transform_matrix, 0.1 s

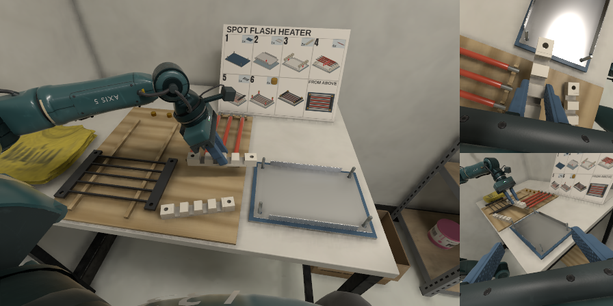R 435 -244 196, 29 91 -31, 95 -30 0, 110. L 455 223 95, 19 -40 -90, -91 -41 -1, 25. Base. Camera 104 36 472, 66 31 -68, 43 -90 0
right matrix: 0.088 0.954 0.285 0.435 0.293 -0.299 0.908 -0.244 0.952 0.004 -0.306 0.196; gripper: 0.110
left matrix: 0.368 -0.910 0.190 0.455 -0.820 -0.414 -0.395 0.223 0.438 -0.010 -0.899 0.095; gripper: 0.025
base: 0.000 0.000 0.000

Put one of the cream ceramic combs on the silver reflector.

right matrix: 0.089 0.954 0.285 0.435 0.293 -0.299 0.908 -0.244 0.952 0.003 -0.306 0.196
left matrix: 0.494 -0.834 0.248 0.463 -0.747 -0.552 -0.371 0.186 0.446 -0.002 -0.895 0.099; gripper: 0.000
